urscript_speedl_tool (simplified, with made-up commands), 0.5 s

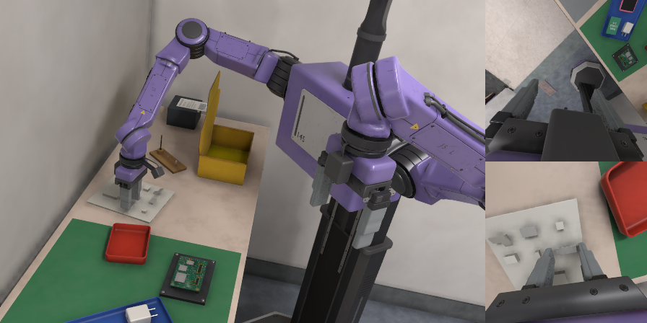R -184 884 1188, 0 100 0, -32 0 -95, 43. L 218 443 617, 0 100 0, -50 0 87, 94. Base. Camera 918, 8 51 86, 99 -15 0

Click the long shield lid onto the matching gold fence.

right: speedl(in_tool([0.000, 0.000, 0.013, 0.00, 0.00, 0.00]), a=5)
right: rq_move(139)
left: speedl(in_tool([0.000, 0.000, 0.000, 0.00, 0.00, 0.00]), a=5)
left: rq_move(0)
set_base([0.000, 0.000, 0.000])
